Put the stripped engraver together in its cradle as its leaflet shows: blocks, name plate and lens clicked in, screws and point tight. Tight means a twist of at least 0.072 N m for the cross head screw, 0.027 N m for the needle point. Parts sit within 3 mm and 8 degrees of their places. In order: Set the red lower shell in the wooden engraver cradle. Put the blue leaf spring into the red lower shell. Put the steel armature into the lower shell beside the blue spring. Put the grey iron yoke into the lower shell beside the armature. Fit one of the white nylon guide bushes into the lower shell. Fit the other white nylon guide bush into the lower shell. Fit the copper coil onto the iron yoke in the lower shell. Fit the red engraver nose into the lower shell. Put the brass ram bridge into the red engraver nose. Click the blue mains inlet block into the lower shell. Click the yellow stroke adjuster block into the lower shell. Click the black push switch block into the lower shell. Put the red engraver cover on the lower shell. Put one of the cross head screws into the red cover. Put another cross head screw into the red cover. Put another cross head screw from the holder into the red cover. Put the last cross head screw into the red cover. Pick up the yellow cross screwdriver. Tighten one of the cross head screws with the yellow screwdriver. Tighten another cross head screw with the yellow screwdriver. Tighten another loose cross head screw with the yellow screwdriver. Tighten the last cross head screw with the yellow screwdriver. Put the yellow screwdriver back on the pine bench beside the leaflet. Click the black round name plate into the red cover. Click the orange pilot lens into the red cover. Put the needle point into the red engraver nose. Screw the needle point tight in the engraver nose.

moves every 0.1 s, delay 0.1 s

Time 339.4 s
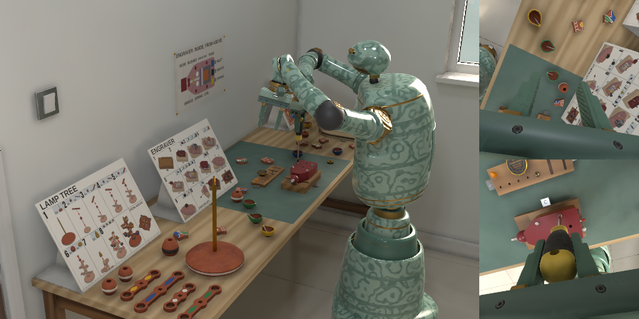C522 R567721861496600503567500574031e588657927 L531685763476596487404479520048e577658712

R501503500500557500500
R501504500500556500500
R501504500499556500500
R501504500499557501500
R501503500500556501500
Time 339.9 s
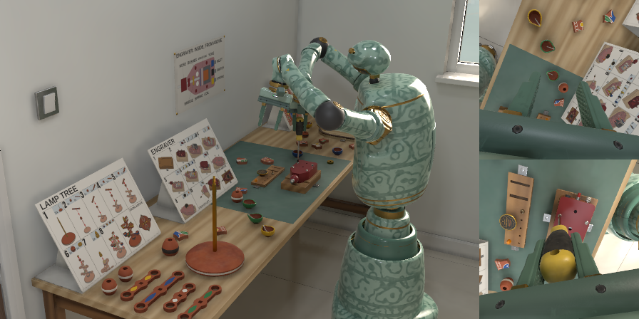C522 R567721861500600504599501490031e591647923 L531685763476596487404479520048e577658712

R500503499500556500500
R500503499500556500500
R501503500500556501500
R501503500500557501500
R500503500500557501500
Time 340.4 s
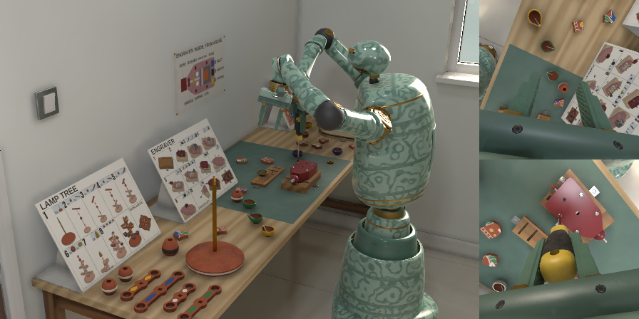C522 R567721860503600502542501409031e596636917 L531685763476596487404479520048e577658712

R500504499500556501500
R500504499501556501500
R500504500501557501500
R500503500500553501500
R500503501500533501500
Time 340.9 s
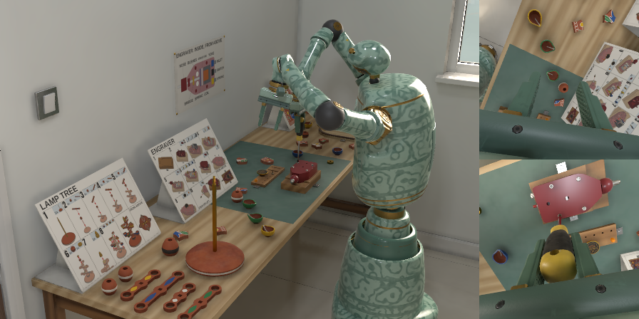C522 R568721859503600498442500419031e602626907 L531685763476596487404479520048e577658712

R500503501501512500500
hold
hold
R500497501500497500500
R500492501500490499500e496508515
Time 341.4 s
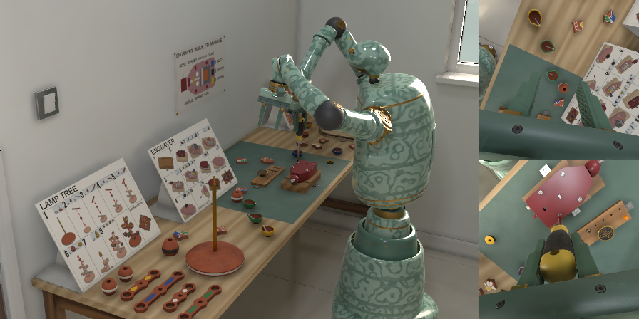C522 R567721859502600497421500439031e604623904 L531685763476596487404479520048e577658712

R500492500500471499500e483525534
R500497500500454499500e473541543
R499499501500447499500
R499500501500445499500
R501499500500445500500
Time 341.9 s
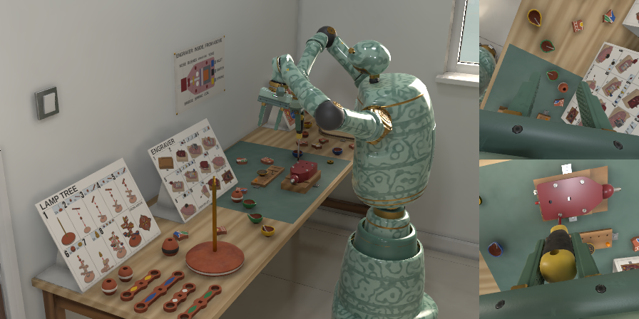C522 R567719860504600500471501404031e596637918 L531685763476596487404479520048e577658712

R501500500500445500500
R501500501500445499500
R500500501500445499500
R500500500500445499500
R500500500500444500500
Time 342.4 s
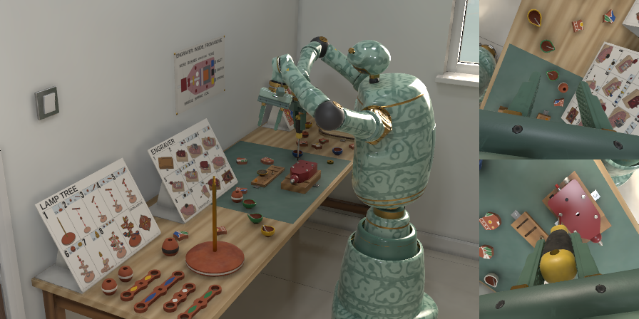C522 R567719860503600504575501434031e589651924 L531685763476596487404479520048e577658712

R500500500500444500500
R500499500500445500500
R500499500500445499500
R500500500500444499500
R500500499500445500500
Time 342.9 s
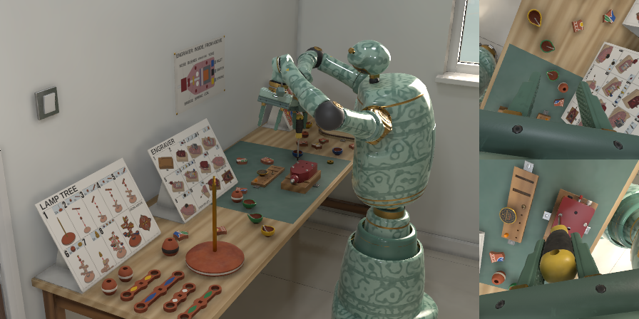C522 R567719861499600505597500523031e586661927 L531685763476596487404479520048e577658712

R500500500500445500500
R501500500500445500500
R501500499499445500500
R500500499500445499500
R500499499500444500500
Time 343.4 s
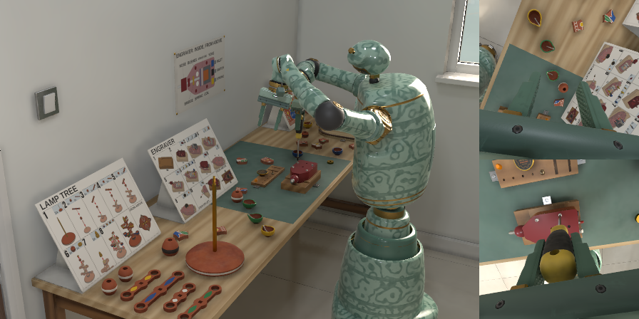C522 R566719860495600502529500596031e583674929 L531685763476596487404479520048e577658712

R501499499500444500500e496529498
R501500500500445500500
R501500500500445500500e499516499
R501500500500444500500e501504501
R501499500500444500500e501501501
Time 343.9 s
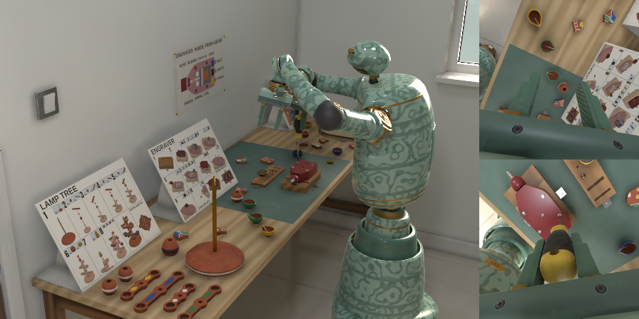C522 R566719860496600498432499573031e582687928 L531685763476596487404479520048e577658712

R501499500500445499500e500502500
R501500500500445499500e499506498
R501500500500444500500
R502499500499444500500
R501499500500449500500
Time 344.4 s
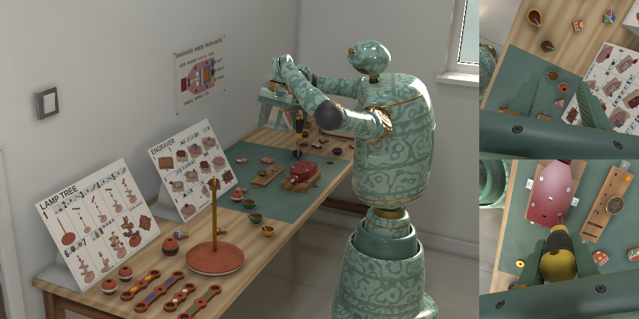C522 R567719860501600497403500477031e582690927 L531685763476596487404479520048e577658712

R500500500500468500500
R500500499500488500500
R501499500
hold
hold
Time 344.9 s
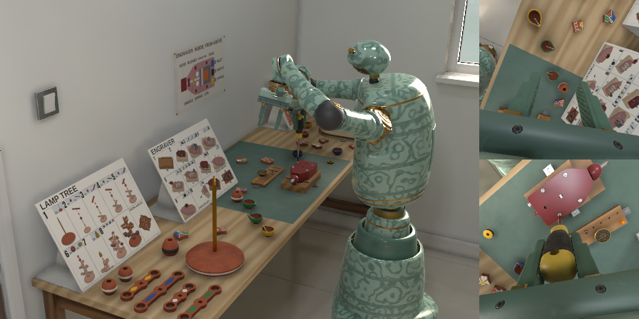C522 R567719860503600497426500433031e581694925 L531685763476596487404479520048e577658712

hold
R501501500
R501503500
R501505500
R501507500
R501507500500503500500
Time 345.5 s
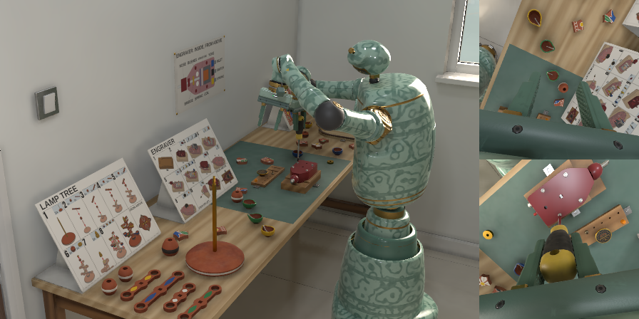C522 R567721860503600497426500433031e581696925 L531685763476596487404479520048e577658712

R501505500500507500500
R501504500500520500500
R500504500500539499500
R499503500501552499500
R500503500501555499500
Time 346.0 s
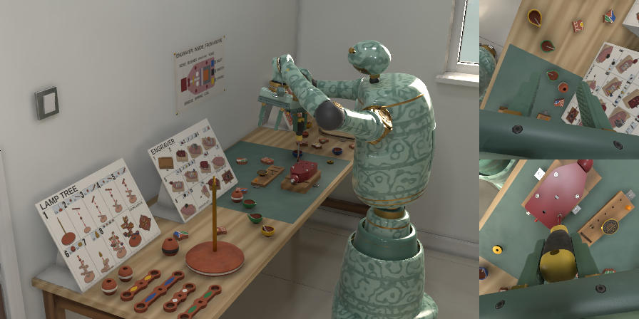C522 R567722860501600496408499460031e582694927 L531685763476596487404479520048e577658712

R500503500501556500500
R500503500501556500500
R500504501501556500500
R500504501501556499500
R500504501501556499500
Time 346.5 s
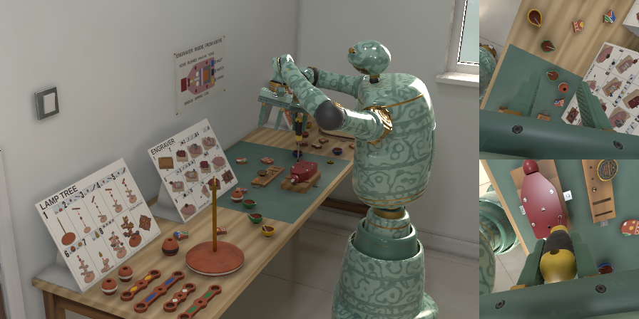C522 R566722860496600497426499567031e584679931 L531685763476596487404479520048e577658712

R501504501501556499500
R501503501501557500500
R501503501500556500500
R501503501500556499500
R501504500500556499500
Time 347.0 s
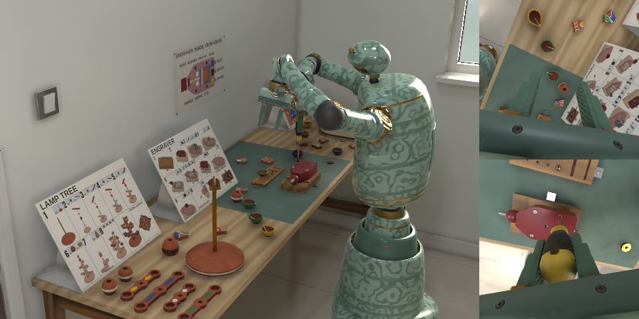C522 R566722860494600501510500599031e586667930 L531685763476596487404479520048e577658712

R501503500500556500500
R502503500500557500500
R501504500500556500500
R501504500500556500500
R501503500499556500500
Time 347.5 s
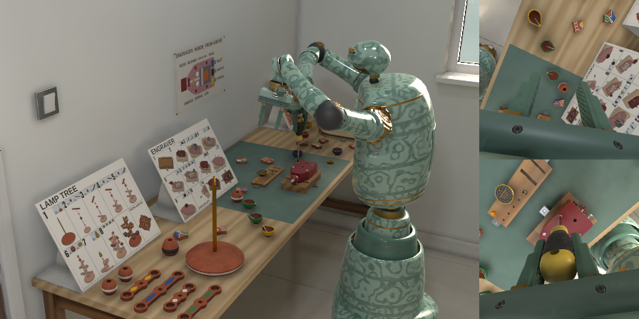C522 R567722860498600506595500531031e589650924 L531685763476596487404479520048e577658712

R501503500499556501500
R501503500500557501500
R501503499500557501500
R501503499500556501500
R500504499500556501500
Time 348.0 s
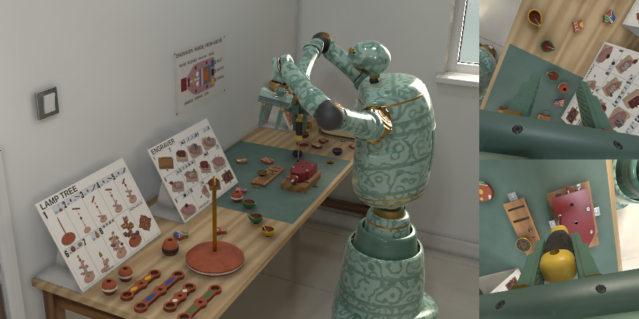C522 R567722860502600505581501441031e593641919 L531685763476596487404479520048e577658712

R500503500500556501500
R500503500500556501500
R500503500500557501500
R500503499500556501500
R500503499501556501500
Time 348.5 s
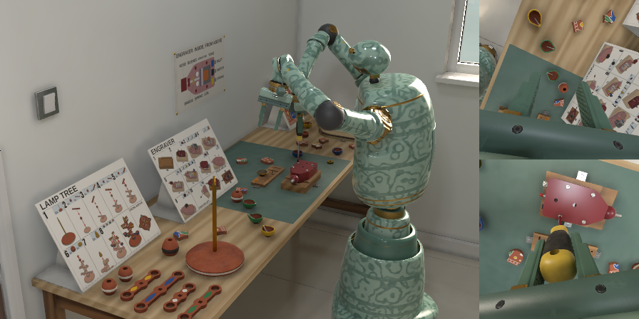C522 R567722860505600499480500402031e600629910 L531685763476596487404479520048e577658712

R500504499501557501500
R500504500501544501500
R500503501500521501500
R500503501500506500500
hold
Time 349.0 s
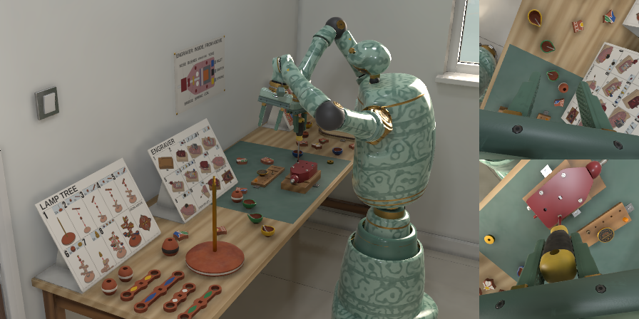C522 R567722859503600497421500439031e604623903 L531685763476596487404479520048e577658712

hold
R500497501500496500500
R500492501500489499500e497508516
R501492501500472499500e485525534
R501497501500454499500e475540543
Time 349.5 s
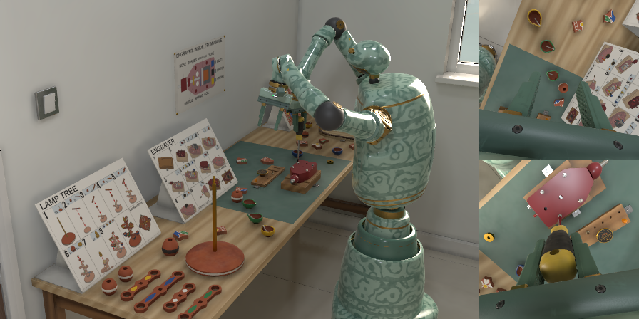C522 R567720859504600497429501429031e601628911 L531686763476596487404479520048e577658712

R499499501499446500500
R499500501499445500500
R501500500500445500500
R501500500500445499500
R500500501500445499500
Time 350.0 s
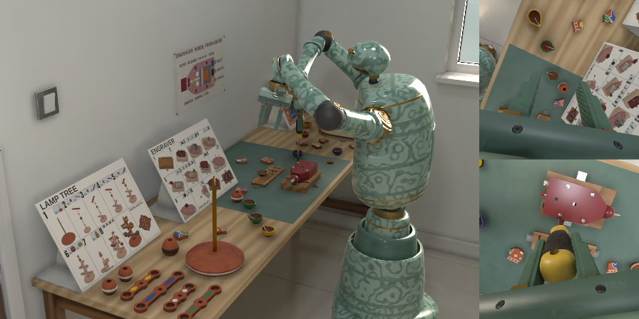C522 R567719860505600501512500401031e594642921 L531685763476596487404479520048e577658712

R500500501500445500500
R501500501500445500500
R501499500500444500500
R500499500500444500500
R499500500500445500500
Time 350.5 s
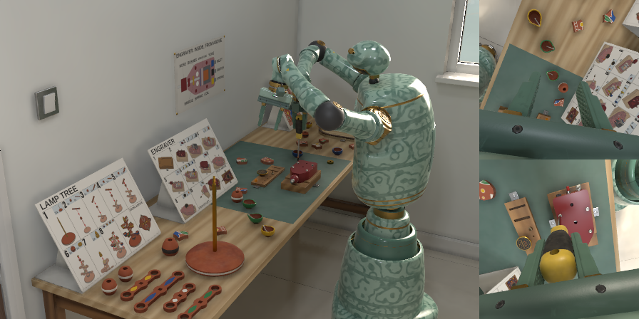C522 R567719861502600505592501462031e588653925 L531685763476596487404479520048e577658712

R500500500500445499500
R500500500500445500500
R500500499500445500500
R500500499500445500500
R500500499500444500500
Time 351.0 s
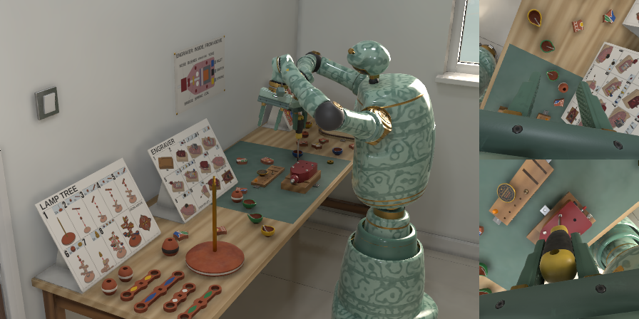C522 R566719861496600505580500560031e585666928 L531685763476596487404479520048e577658712

R500499500500444500500
R501499500500445500500
R501500499500445500500
R501500499500445500500
R501500499500445499500e497529497
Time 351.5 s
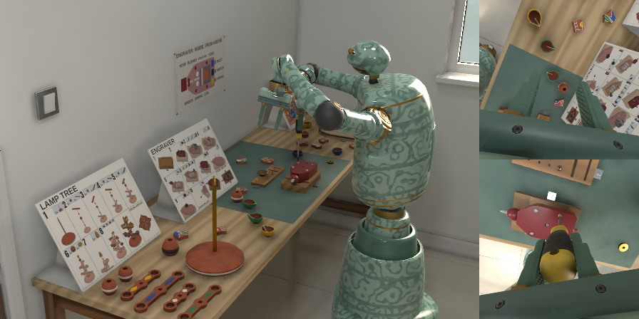C522 R566719860494600499477499597031e583682929 L531685763476596487404479520048e577658712

R501500500500444499500e499522498
R501500500499444500500e501510500
R501499500499445500500e501503501
R501500500500445500500e500502500
R501500500500444500500e499503498
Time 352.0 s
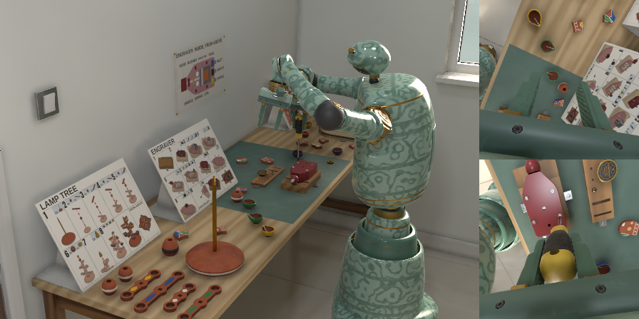C522 R566719860498600495408500539031e582689929 L531685763476596487404479520048e577658712

R501499500500444500500
R502499500499444500500
R502500500500449500500
R501500500500468500500
hold
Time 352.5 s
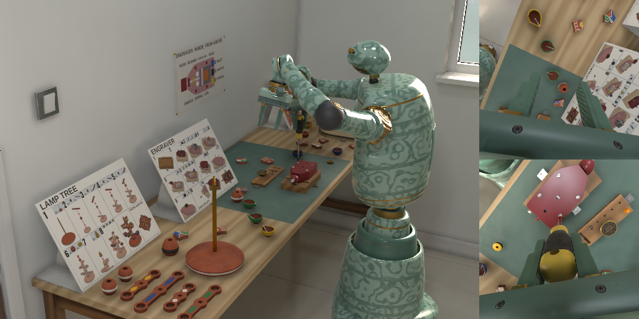C522 R567720860503600496423500436031e581695926 L531685763476596487404479520048e577658712

hold
hold
R501500500500500500500
R501501500
R501504500
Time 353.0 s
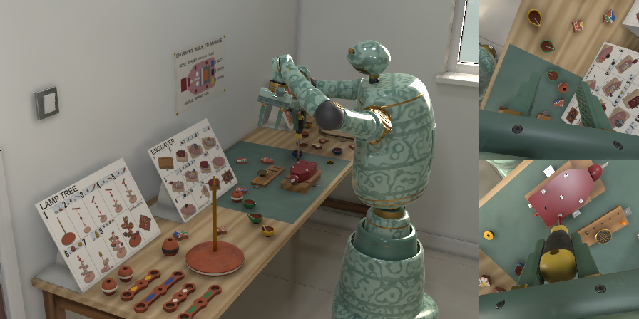C522 R567720860504600496426500433031e581695926 L531685763476596487404479520048e577658712

R501507500
R500507499500505500500
R501505499500513500500
R501504500500519500500
R500503500500521499500
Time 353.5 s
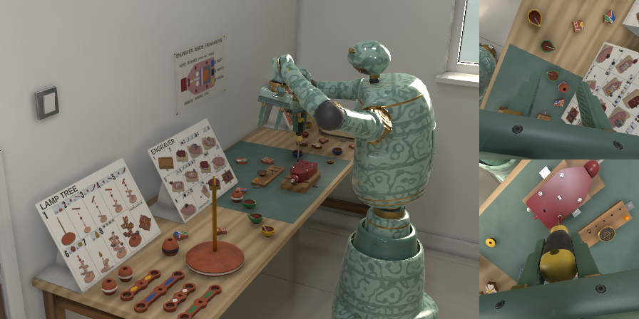C522 R567722860502600496418499443031e582696926 L531685763476596487404479520048e577658712

R500503500500521499500
R501503500501521499500
R501503500501521500500
R500503500500521500500
R500503500500521499500
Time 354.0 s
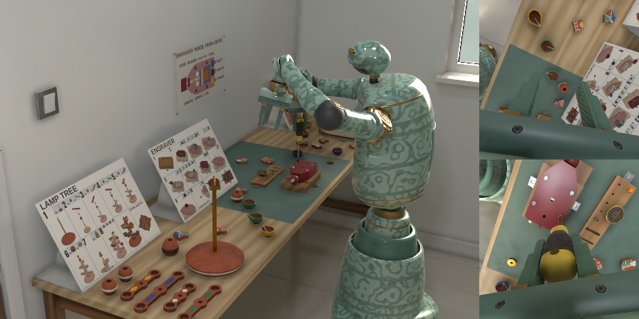C522 R567722860500600495402499483031e582692928 L531685763476596487404479520048e577658712

R500503500500521499500
R501503500500521500500
R501503500500521500500
R500503500500521499500
R500504500500521499500
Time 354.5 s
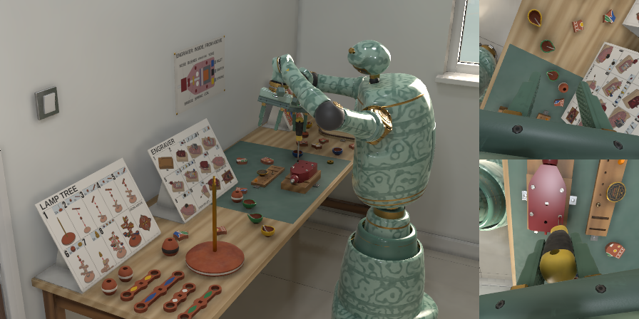C522 R567722860498600495402499518031e583688930 L531685763476596487404479520048e577658712

R501504500500521500500
R501503500500521500500
R500503500500521499500
R500503500500521499500
R500504500500522500500
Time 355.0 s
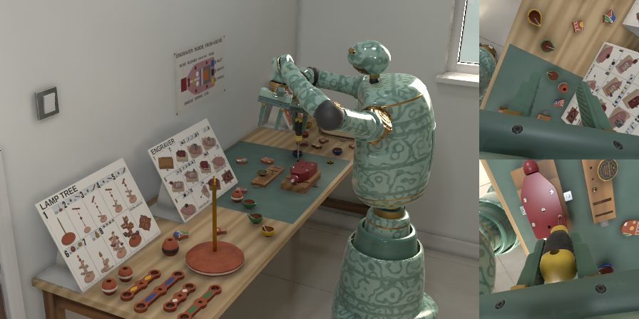C522 R566722860497600496416500554031e584683931 L531685763476596487404479520048e577658712

R501503501500522500500
R500503501500521500500
R500503500500521499500
R500503500500522499500
R501504500500522500500
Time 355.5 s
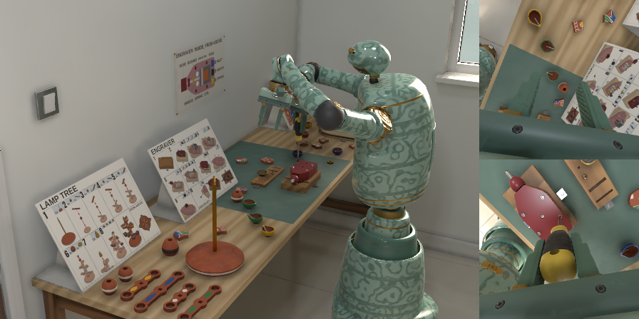C522 R566722860495600497443500582031e584678931 L531685763476596487404479520048e577658712

R501503500500521500500
R500500500500499500500
hold
hold
hold
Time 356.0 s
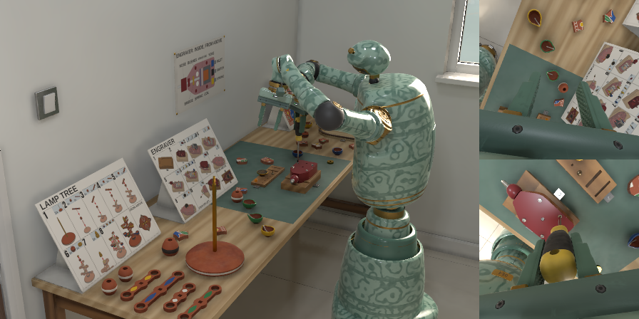C522 R566722860495600498452500588031e585675931 L531685763476596487404479520048e577658712

hold
R500501500500507500500
R500502500500514500500
R500502500500515500500
R500502500500513500500
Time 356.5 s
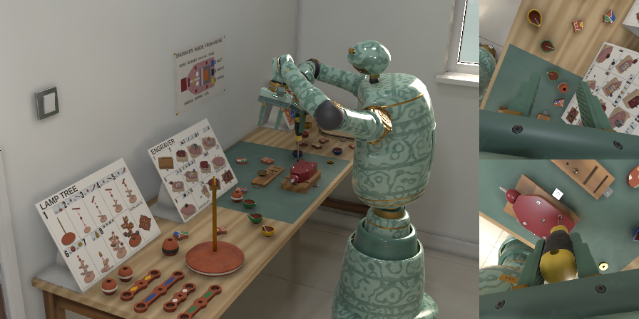C522 R566722860494600498466500594031e585673931 L531685763476596487404479520048e577658712

R500502500500509500500
R500502500500503500500
R500501500500495500500
R500500500500490500500
R501499500500492500500
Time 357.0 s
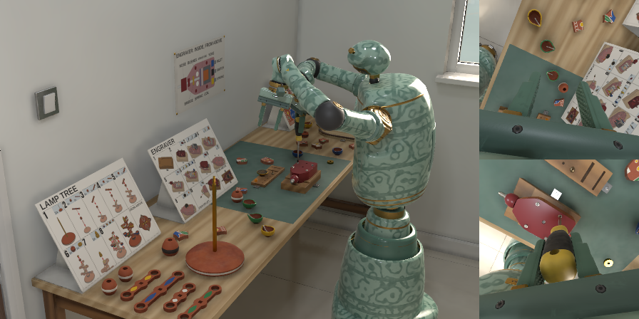C522 R566722860495600499467500594031e585673931 L531685763476596487404479520048e577658712

R501497500
R501495500
R500494500
R500496500
hold
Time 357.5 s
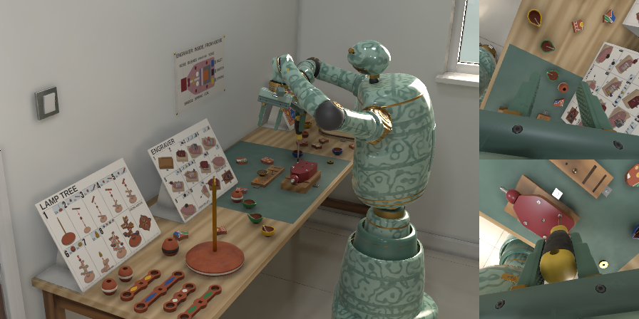C522 R566720860495600498462499593031e585672931 L531685763476596487404479520048e577658712

hold
R501493500500496501500
R500487499499490501500
R498490494499474500500
R495497488500459500500
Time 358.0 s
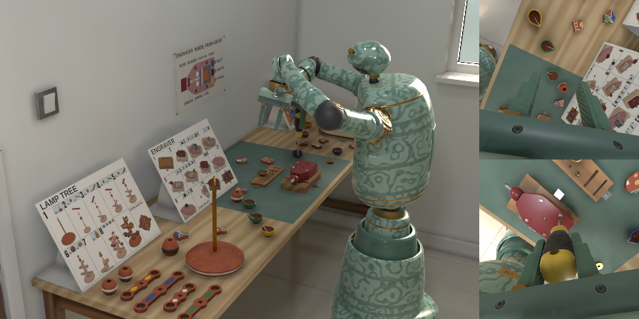C522 R566716859495600497445500583031e585673930 L531685763476596487404479520048e577658712

R494500484500452500500
R494500484500451500500
R495499485500450500500
R495499485500450501500e488523479
R494500485500451501500e489523477
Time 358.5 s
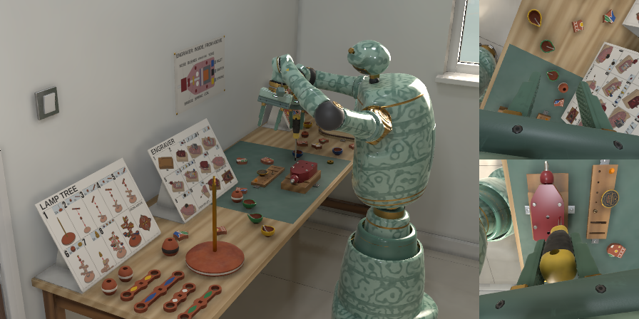C522 R563716852499600495401500515031e579682923 L531685763476596487404479520048e577658712

R495501486500451500500
R498502491500451500500
R500503497500454500500
R501503500500471500500
R501501500500490500500
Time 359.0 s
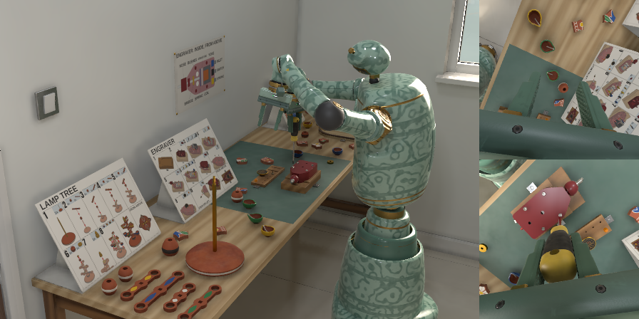C522 R561718847504600496425500434031e575692913 L531685763476596487404479520048e577658712

hold
hold
R500501500
R500504500
R500507500
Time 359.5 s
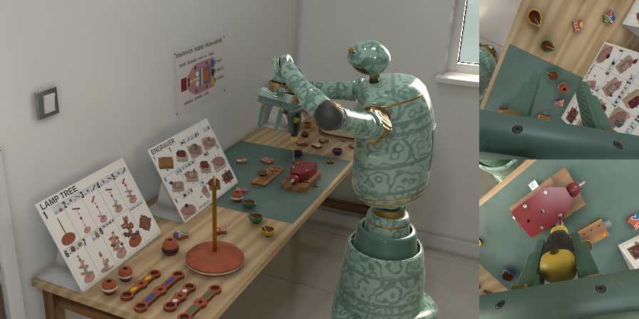C522 R561718847504600496427500431031e575693912 L531685763476596487404479520048e577658712

R501509500
R501508500500502500500
R501505500500507500500
R500505500500521500500
R499504500500539500500
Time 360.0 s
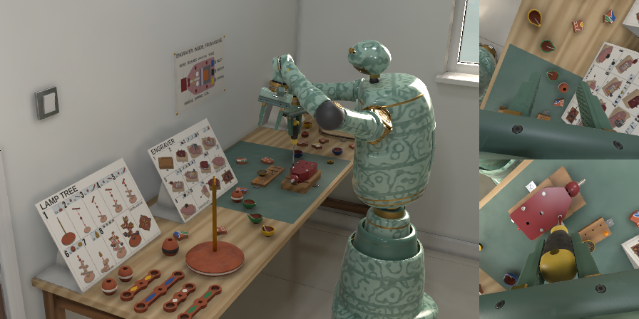C522 R561721847503600496422500438031e575695913 L531685763476596487404479520048e577658712

R499504500500552499500
R499504501500556499500
R499503501501556500500
R499503501501556499500
R499503501501556499500
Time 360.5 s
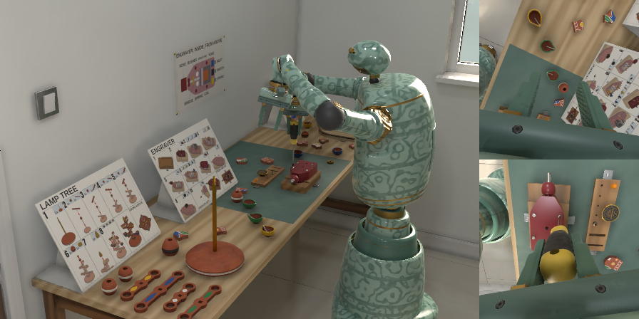C522 R560721847498600494404500528031e576686917 L531685763476596487404479520048e577658712

R500503501501556499500
R501503501501556499500
R501503501501556499500
R501503501501557499500
R501503500501557499500
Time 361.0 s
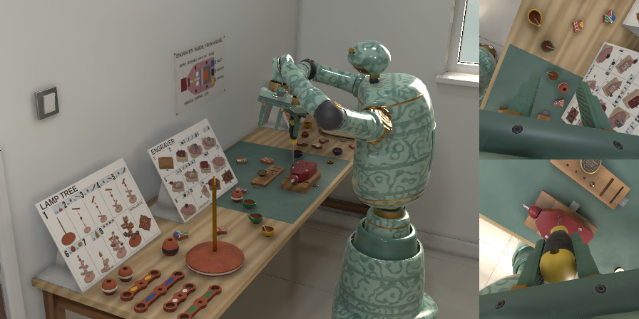C522 R560721847494600499487501599031e579668918 L531685763476596487404479520048e577658712

R501503500501556499500
R501503500500556499500
R501504501500556499500
R501504500500556500500
R502503500500556500500
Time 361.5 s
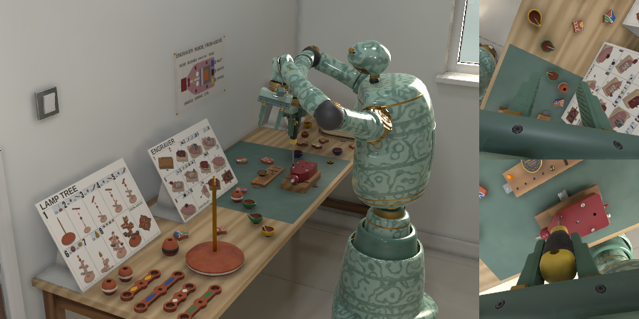C522 R560721848496600504572500569031e581656914 L531685763476596487404479520048e577658712

R501503500499556500500
R501503500499556500500
R501503499500557500500
R501503499500557500500
R501503499500556501500
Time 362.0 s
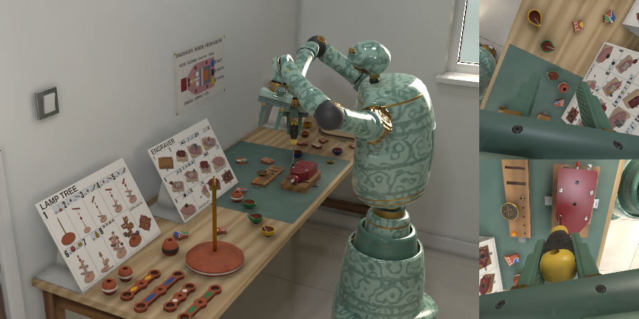C522 R561721847502600505593500463031e587642906 L531685763476596487404479520048e577658712

R500503499500556501500
R500503499500557501500
R500503499500557501500
R500503499500556501500
R499503499500556501500
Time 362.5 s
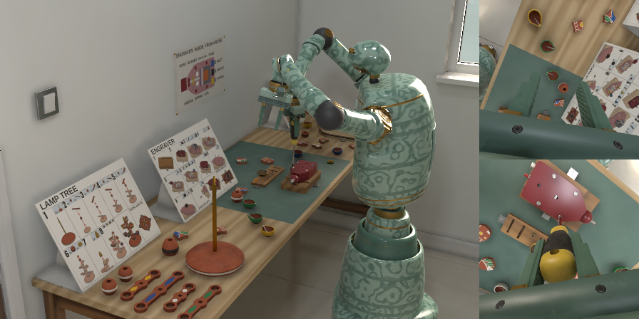C522 R561721847506600501524500403031e591634901 L531685763476596487404479520048e577658712

R499503499501556501500
R499503499501557501500
R500503499501557501500
R500503500501544501500
R500503500500521501500
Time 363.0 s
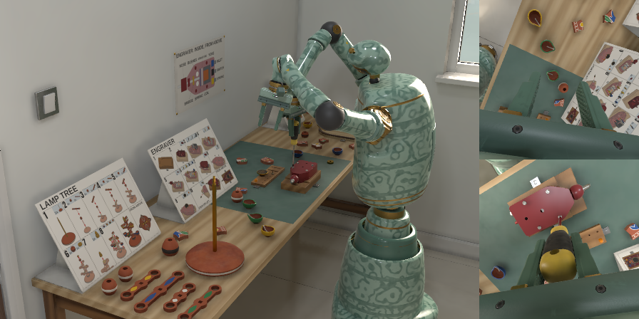C522 R561721846504600496426500433031e598626892 L531685763476596487404479520048e577658712

R500503501500506501500
hold
hold
R499497500501496500500e497503507
R500492501500489500500e494507516
